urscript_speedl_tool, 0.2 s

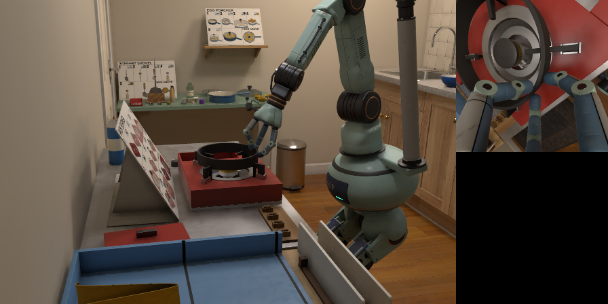R 81 401 1359, -43 89 -16, 84 46 29, 24, tips 0 -7 139, 21 15 148, -20 18 148. Base. Camera 535, 0 29 96, 100 0 0

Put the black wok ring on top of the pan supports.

speedl(in_tool([0.000, 0.000, 0.000, 0.00, 0.00, 0.00]), a=5)
rq_move(191)
set_thumb([0.000, -0.048, 0.015])
set_index([0.025, 0.012, -0.002])
set_middle([-0.025, 0.010, -0.002])
set_base([0.000, 0.000, 0.00])
